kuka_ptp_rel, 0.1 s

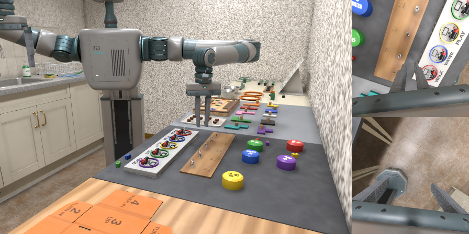R joints 128 56 -100 124 -61 97 -112, 441 -279 316, 0 0 -100, 0 -100 0, 128. L joints 85 81 -89 130 -93 87 -124, 416 426 76, 0 0 -100, 12 -99 0, 23. Torso joints 697. Base. Camera 1416 322 387, -96 0 -27, 0 100 0

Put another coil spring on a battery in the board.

L: PTP_REL {A1 -0.40, A2 0.16, A3 0.00, A4 -1.51, A5 -0.17, A6 -0.39, A7 -1.65}
